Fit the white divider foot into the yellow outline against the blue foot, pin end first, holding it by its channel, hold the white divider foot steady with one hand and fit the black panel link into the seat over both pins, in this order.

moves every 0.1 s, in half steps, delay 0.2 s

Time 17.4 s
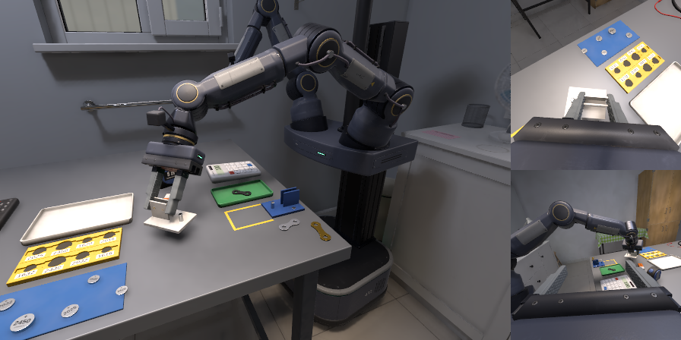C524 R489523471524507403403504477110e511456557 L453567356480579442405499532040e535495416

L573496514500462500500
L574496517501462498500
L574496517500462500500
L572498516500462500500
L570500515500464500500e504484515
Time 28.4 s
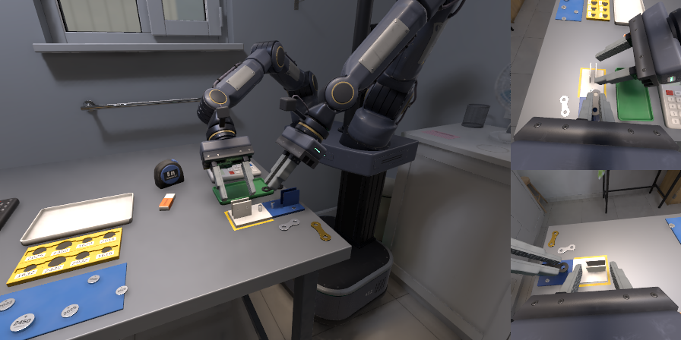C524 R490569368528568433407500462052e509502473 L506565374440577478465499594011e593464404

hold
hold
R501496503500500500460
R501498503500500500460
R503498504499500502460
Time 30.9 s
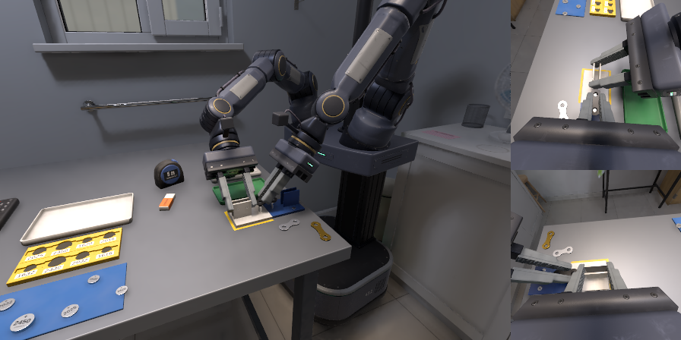C524 R491573365527569433407500462040e510507471 L502571372440577477464500593011e583465405

hold
R503496504
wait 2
L501502503
L501506503500502500500
L501508503
L501508503
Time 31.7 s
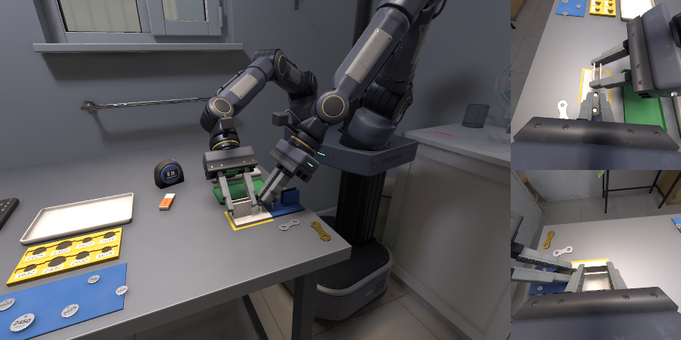C524 R491573365527569432407499462040e510506471 L502572372440577477464500593011e583465405

L500510504
L501516503
L501516503
L501512503e484508497
hold
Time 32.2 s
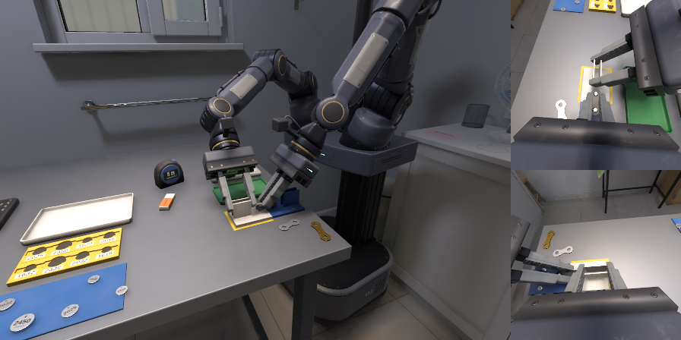C524 R491573365527569432407499462040e510506471 L502575372440577478465500594011e579466405

L501502503
hold
hold
L501502503500500500515
hold
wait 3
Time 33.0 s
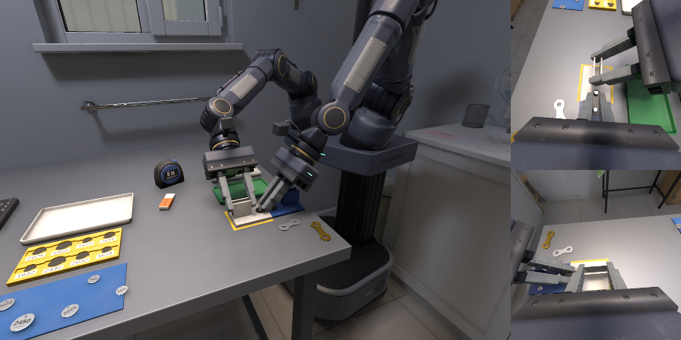C524 R491573365527569432407499462040e510506471 L502576372440577478465500594011e578467405

hold
L506494501
L514480504
R502496505498500499511 L520458509
L524436514500500500500
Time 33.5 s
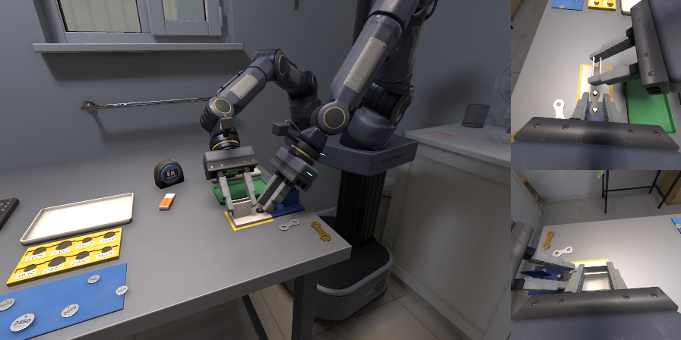C524 R491573365527569432407499463040e510506471 L502576372440577478465500594026e578467405

L529428514
R500498504 L532424513
L524436514
L516450512
R497492507 L509470509
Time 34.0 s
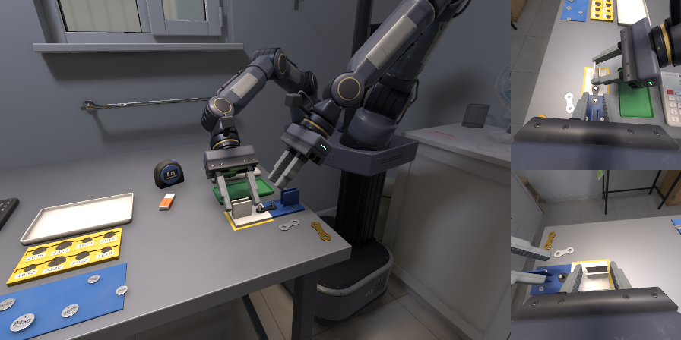C524 R492572365527568432407499463051e510506471 L508563374440577477464500593026e599463404

R495480515
R491462524
R486444535e503450517
R479436539e502448523
R480436537e497454525
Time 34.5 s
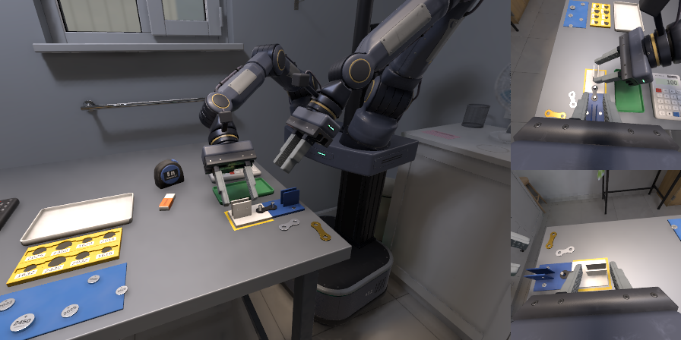C524 R490569368527568432407499463051e509502473 L511554375440577478465500594026e606462406

R478444532e493466523
R484456524e494476517
R490474515
hold
R500496504
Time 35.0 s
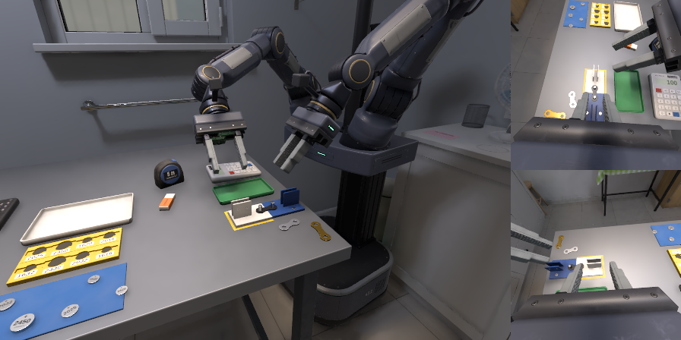C524 R485554376527568432407499463051e509490479 L511554375440577478465499594026e606462406

hold
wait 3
R502500501
hold
hold
hold
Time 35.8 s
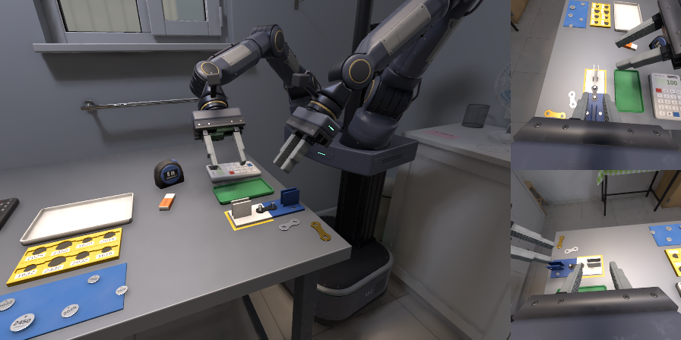C524 R485553376527568432407500463051e509489480 L511554375440577478465499594026e606462406

hold
hold
hold
hold
hold
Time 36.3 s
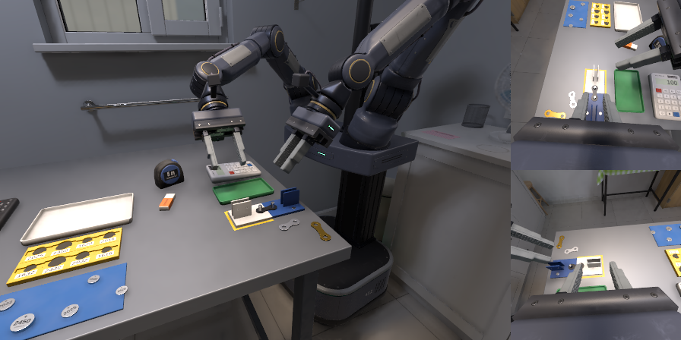C524 R485553376527568432407500463051e509489480 L511554375440577478465499594026e606462406

hold
hold
hold
hold
hold
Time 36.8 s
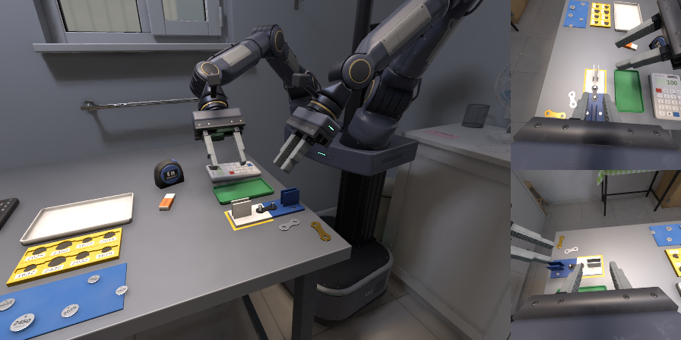C524 R485553376527568432407500463051e509489480 L511554375440577478465499594026e606462406

done
